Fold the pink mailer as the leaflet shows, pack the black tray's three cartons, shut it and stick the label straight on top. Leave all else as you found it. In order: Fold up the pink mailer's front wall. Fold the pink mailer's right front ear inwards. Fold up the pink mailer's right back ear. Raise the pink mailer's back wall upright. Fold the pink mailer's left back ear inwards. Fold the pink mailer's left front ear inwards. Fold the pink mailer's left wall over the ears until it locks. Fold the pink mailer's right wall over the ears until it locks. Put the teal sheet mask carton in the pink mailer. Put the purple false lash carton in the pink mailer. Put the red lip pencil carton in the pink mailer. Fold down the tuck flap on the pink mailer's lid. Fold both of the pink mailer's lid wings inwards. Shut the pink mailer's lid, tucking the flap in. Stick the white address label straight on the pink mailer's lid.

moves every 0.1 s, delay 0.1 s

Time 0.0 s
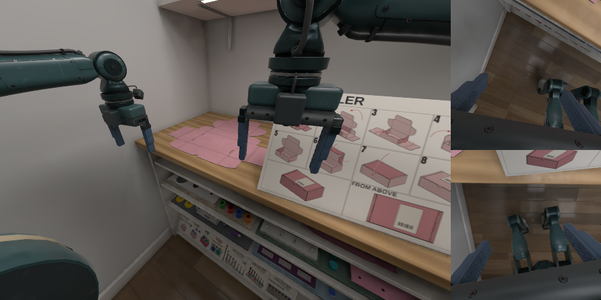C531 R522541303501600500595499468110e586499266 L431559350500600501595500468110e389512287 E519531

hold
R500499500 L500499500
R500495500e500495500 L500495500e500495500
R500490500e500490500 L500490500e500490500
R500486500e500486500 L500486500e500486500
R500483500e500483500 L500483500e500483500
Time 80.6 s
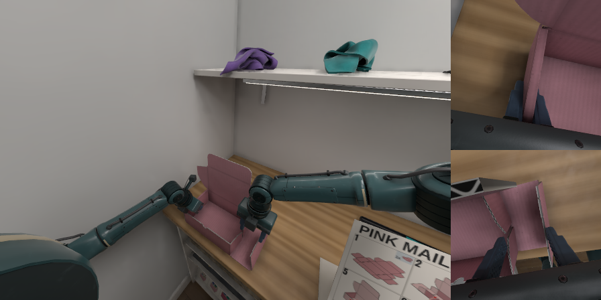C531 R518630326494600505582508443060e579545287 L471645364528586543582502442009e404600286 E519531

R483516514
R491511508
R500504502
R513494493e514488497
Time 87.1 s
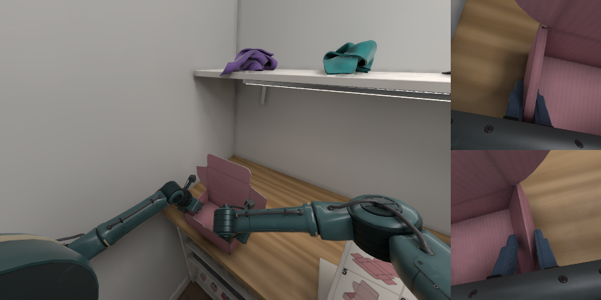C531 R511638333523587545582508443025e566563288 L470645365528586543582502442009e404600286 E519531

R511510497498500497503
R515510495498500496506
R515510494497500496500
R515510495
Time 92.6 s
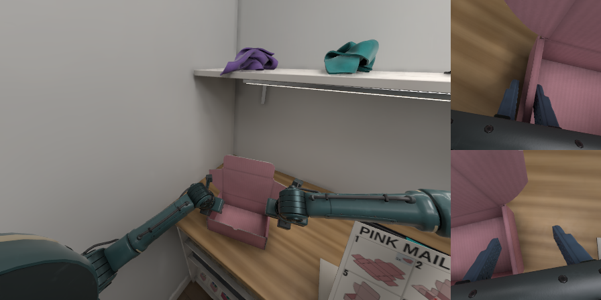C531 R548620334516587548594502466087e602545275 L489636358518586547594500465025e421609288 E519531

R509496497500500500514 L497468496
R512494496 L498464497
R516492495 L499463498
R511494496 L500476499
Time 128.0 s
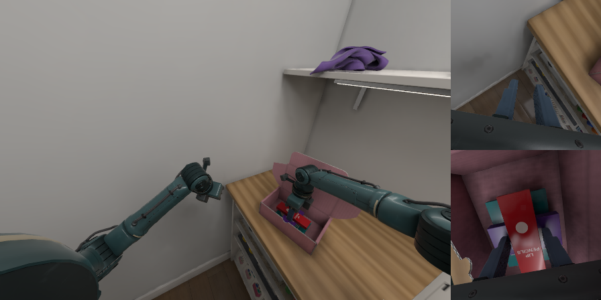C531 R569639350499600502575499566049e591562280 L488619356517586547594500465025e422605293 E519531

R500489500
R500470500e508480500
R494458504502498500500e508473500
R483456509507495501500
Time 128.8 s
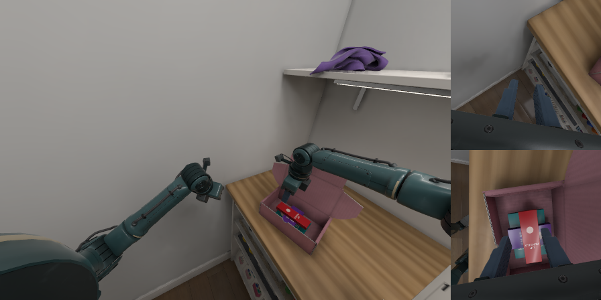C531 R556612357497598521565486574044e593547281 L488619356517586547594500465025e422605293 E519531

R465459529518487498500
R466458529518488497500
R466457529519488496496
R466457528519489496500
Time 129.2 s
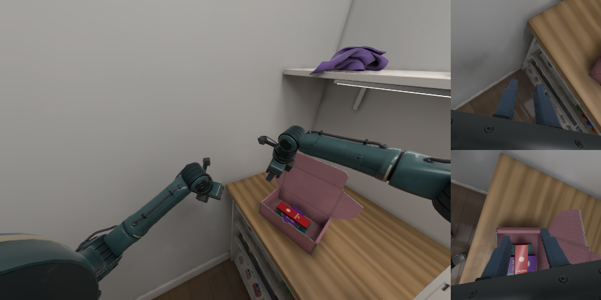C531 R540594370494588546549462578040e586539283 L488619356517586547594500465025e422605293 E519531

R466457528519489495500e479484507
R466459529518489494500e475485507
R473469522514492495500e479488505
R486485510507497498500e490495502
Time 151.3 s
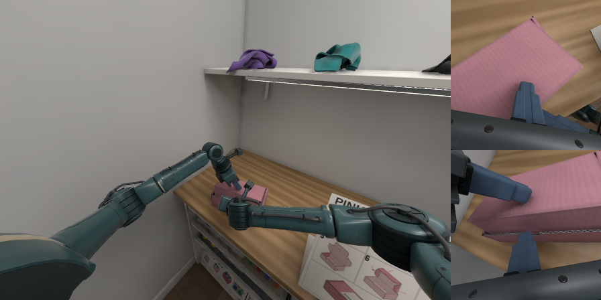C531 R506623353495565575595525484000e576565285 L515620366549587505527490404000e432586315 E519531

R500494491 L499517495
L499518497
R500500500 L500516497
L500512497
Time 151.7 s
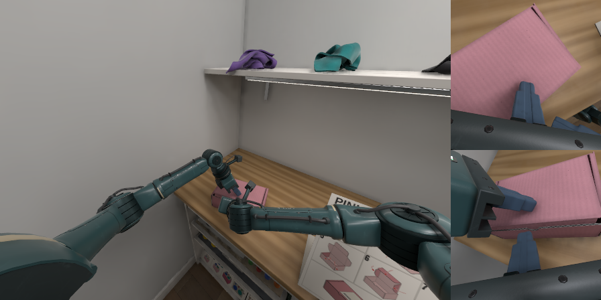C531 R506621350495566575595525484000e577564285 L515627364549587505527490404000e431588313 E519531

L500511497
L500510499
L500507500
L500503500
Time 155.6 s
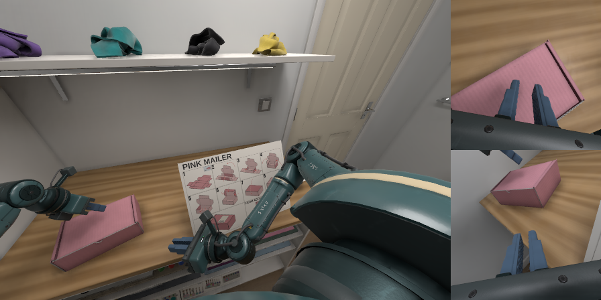C534 R465625302408535520528519594013e566570334 L389617331510588546598498482026e392581232 E463534

R561506515516501501503e563488473 L494492517501495503500
R561505519518503498500e553480474 L496495511
R560504521520505495500e545478474
R560503521522506493500
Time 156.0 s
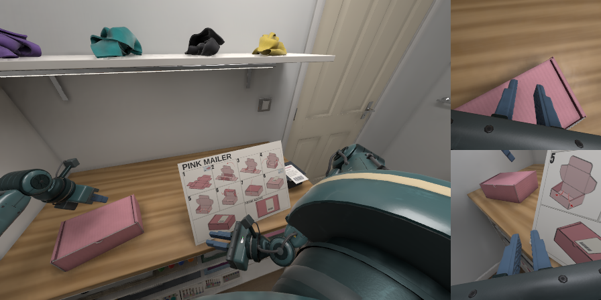C534 R489627309410531530531498595016e586566325 L387615336506588547599500486026e394579236 E463534

R560502519522506493500
R560501519522506492500
R560501519522506490503
R560501519522505489500
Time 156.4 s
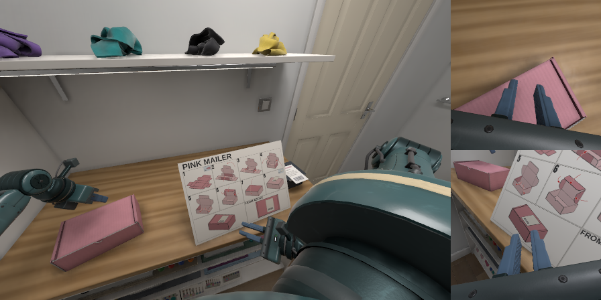C534 R515628318417528548537463585016e600555316 L387615336506588547599500486026e394579236 E463534

R560500520521505488500
R559500522521505488500
R558501524520504488500
R557501526520504487500
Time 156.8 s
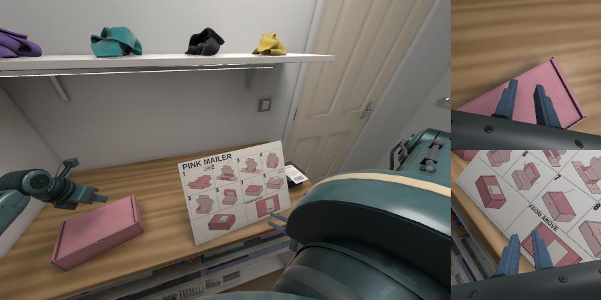C534 R545629328427524564531428562019e606545309 L387615336506588547599500486026e394579236 E463534

R556500529520504486500
R554500533520504486500
R552501537520504487500
R550501540519504487500
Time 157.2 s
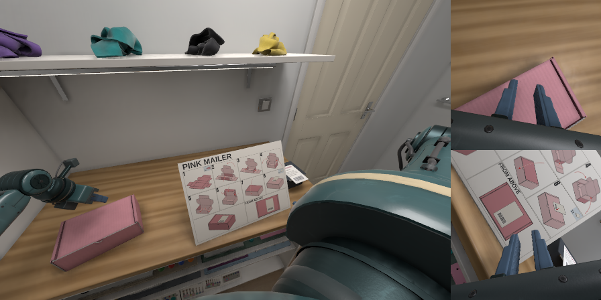C534 R569629342435517574517408536019e606544309 L387615336506588547599500486026e394579236 E463534

R547501543519505488500
R544501546519505488500
R540501544518505489500
R524500528511503493500
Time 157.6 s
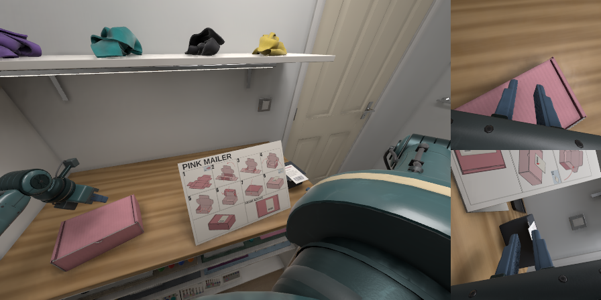C534 R589629361442506581501400508019e603552313 L387615336506588547599500486026e394579236 E463534

R507501510
hold
hold
R500501500500501500500
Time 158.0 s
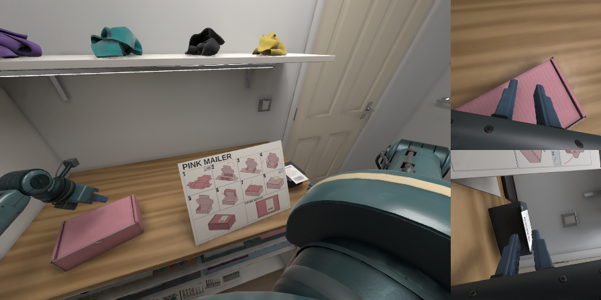C534 R591629364442505582499400505019e603554313 L387615336506588547599500486026e394579236 E463534

hold
R498501503
R496501510
R494501514
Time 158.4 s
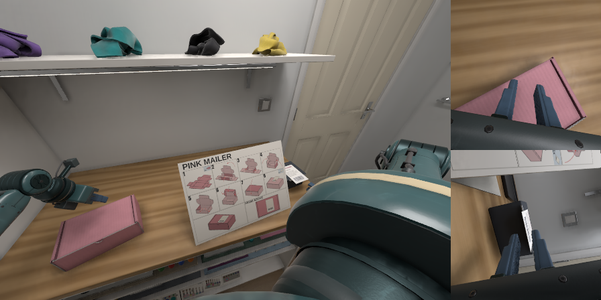C534 R590629366443504582499400505019e602554313 L387615336506588547599500486026e394579236 E463534

R494501515
R494500515
R494500515
R495501511
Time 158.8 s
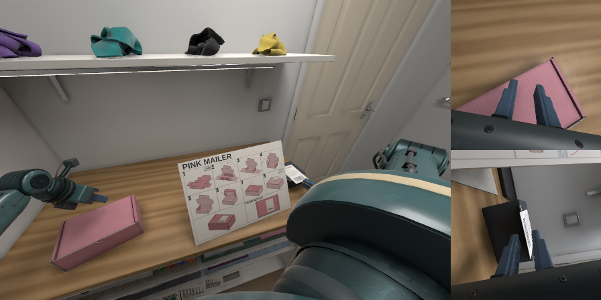C534 R587629372443504582499400505019e602554314 L387615336506588547599500486026e394579236 E463534

hold
R500500501
R501499500500500500481
hold
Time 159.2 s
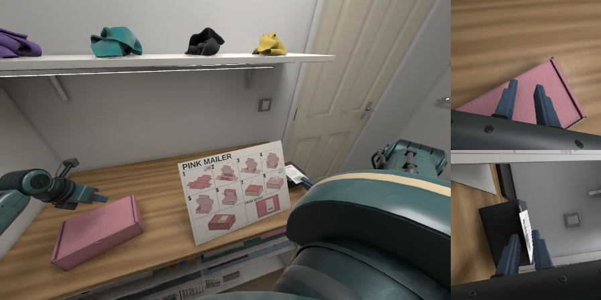C534 R586629374443504582499400505018e602555314 L387615336506588547599500486026e394579236 E463534

R500500500
hold
R500500500
R500497500
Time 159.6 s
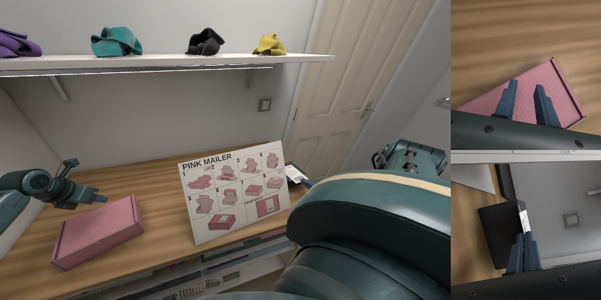C534 R587629374443504582499400504000e602555314 L387615336506588547599500486026e394579236 E463534

R500493500
R501488498
R502485495
R502482493
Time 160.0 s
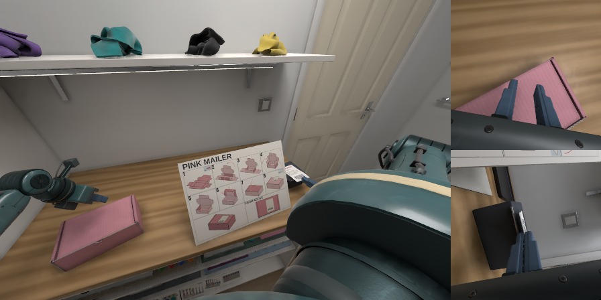C534 R587625373443504582499400505000e604549312 L387615336506588547599500486026e394579236 E463534

R502481494
R502488496
hold
R500500500
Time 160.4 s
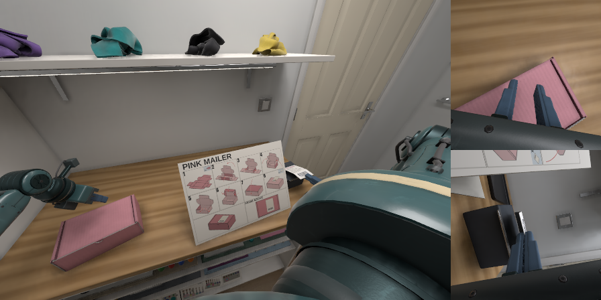C534 R588619371443505582499400505000e606544310 L387615336506588547599500486026e394579236 E463534

hold
R502498497
R516489481498499499500
R529479464495496498500
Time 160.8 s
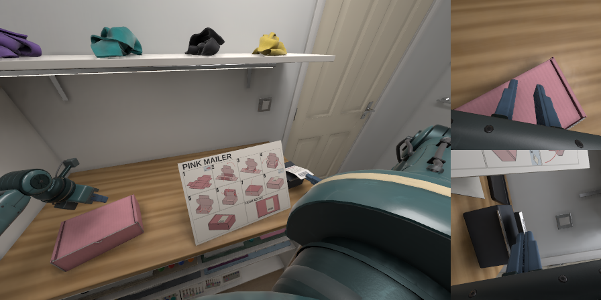C534 R589619369443505582499400505000e606544309 L387615336506588547599500486026e394579236 E463534

R528477451493492496500
R516480445494489494500
R497487444496486494500
R478493445497484495500
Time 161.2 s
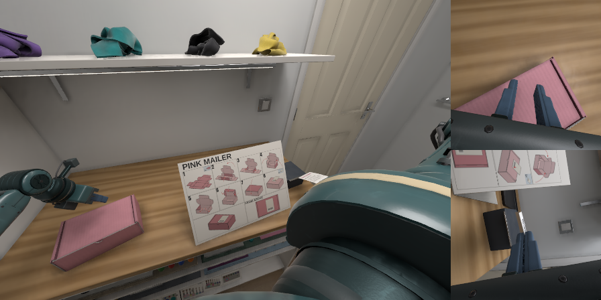C534 R597609345432517571489401513000e608529303 L387615336506588547599500486026e394579236 E463534

R463497449498484498500
R454499455500485500500
R449501460501486502500
R446501464501488503500
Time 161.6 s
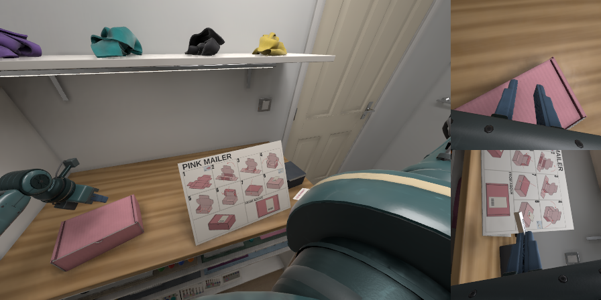C534 R579609324419519555485402511000e607525302 L387615336506588547599500486026e394579236 E463534

R443501466502489505500
R442501468502489506500
R441501471502490506500
R440500473502491506500
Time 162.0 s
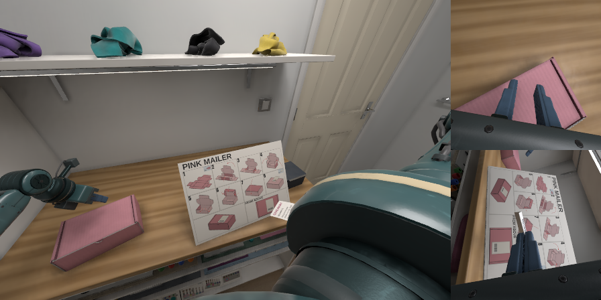C534 R554609311410511542491401506000e607529305 L387615336506588547599500486026e394579236 E463534

R439500476502491507500
R438500479502491507500
R438501481502492506500
R437501484503492505500
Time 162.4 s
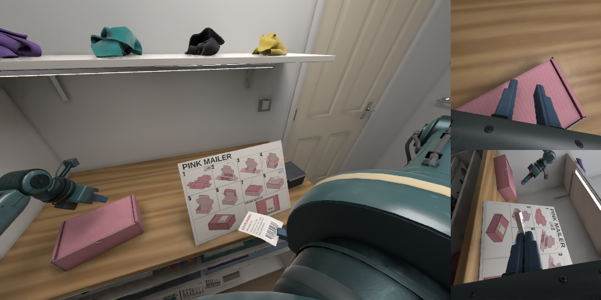C534 R528608301405501531500400503000e606542309 L387615336506588547599500486026e394579236 E463534

R436500487503493505500
R435500491502493504500
R435500495502493503500e478541517
R435500498502494502500
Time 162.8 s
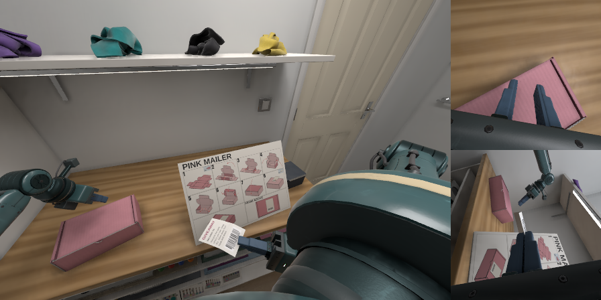C534 R500608297403493521507400499000e599560316 L387615336506588547599500486026e394579236 E463534

R435500501502496501500
R435501503501497500500
R435500506501499499500
R435500508500501498500
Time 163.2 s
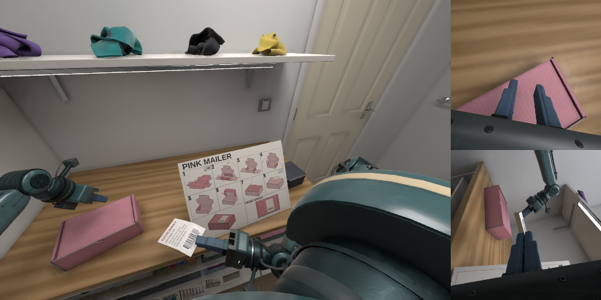C534 R472608298402492517508400497000e584577322 L387615336506588547599500486026e394579236 E463534

R435500509499505497500e448533510
R435500509498508496500e442532507
R435501509496512495500e437533500
R436502510494516495500e431532493
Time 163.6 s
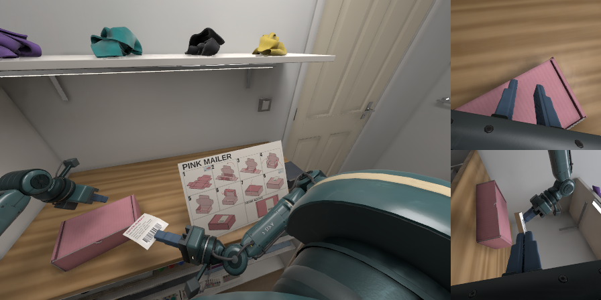C534 R448607302403495526504400499000e566588325 L387615336506588547599500486026e394579236 E463534

R437503512494519494500e427527486
R438504514494520492500e426521480
R439507517493520492500e428514477
R440509520493519492500e430506474
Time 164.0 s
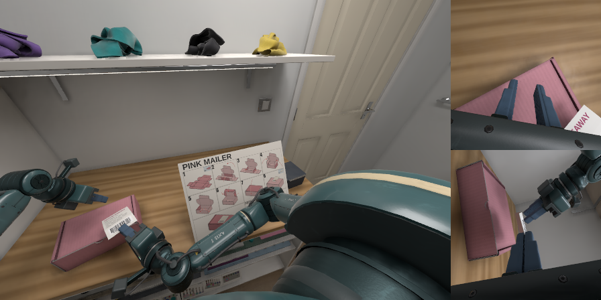C534 R417609308416509554496401510000e528601317 L387615336506588547599500486026e394579236 E463534

R442510524494517492500e435498473
R447510524495514493500e442491474
R468506515497509496500
R489501504
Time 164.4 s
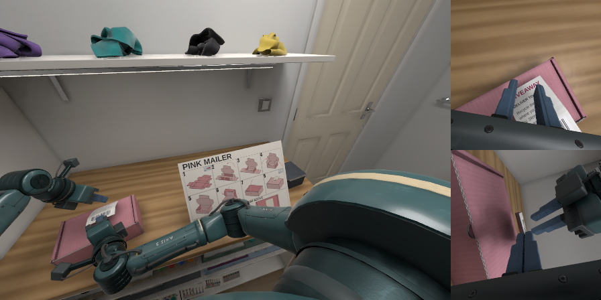C534 R398613317430520568490402518000e509600308 L387615336506588547599500486026e394579236 E463534

R499500500499500499500
hold
R499500500
hold
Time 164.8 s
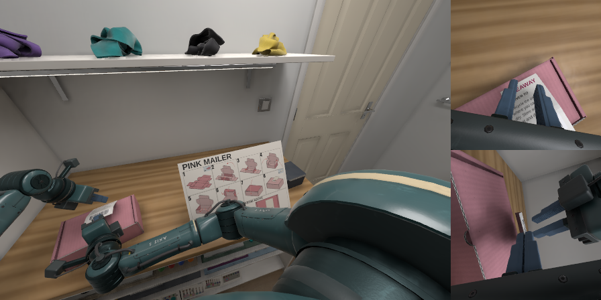C534 R396613317431521569489402519000e505599307 L387615336506588547599500486026e394579236 E463534

hold
R500505498 L500510500
R500510496 L499518500
R500513495 L500514500
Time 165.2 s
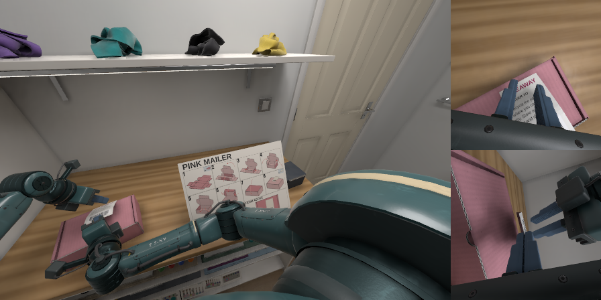C534 R396615317431521569489402519000e505599306 L387619336506588547599500486026e395580236 E463534

R501511496 L500504500
R502510497
R502511497 L500501500
R502511497 L500508500
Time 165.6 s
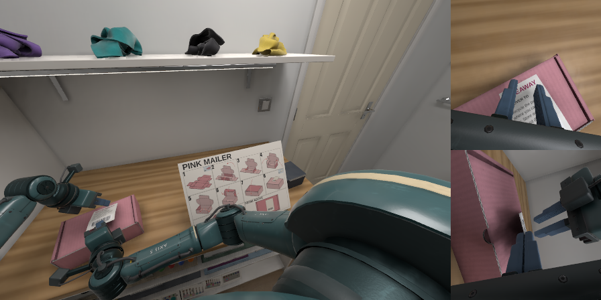C534 R397620315431521569489402519000e505601304 L387620336506588547599500486026e395581236 E463534

R502510498 L500515500
R501506499 L500516500
L500513500
L500510500
